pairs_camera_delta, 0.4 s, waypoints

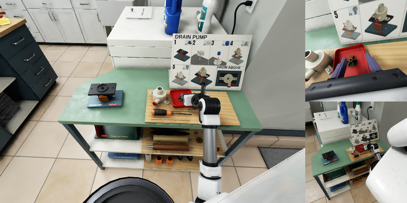R 188 -32 744, -9 -22 97, 99 -8 8, 56. Base. Head -24 48. Camera 590, 0 -67 -74

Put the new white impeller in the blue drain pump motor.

position x=+123 y=+49 z=-55 rotation rx=+0.5 ry=-9.8 rz=-10.5 grip=+4 | base forward=+0 left=+0 turn_left=+0.0
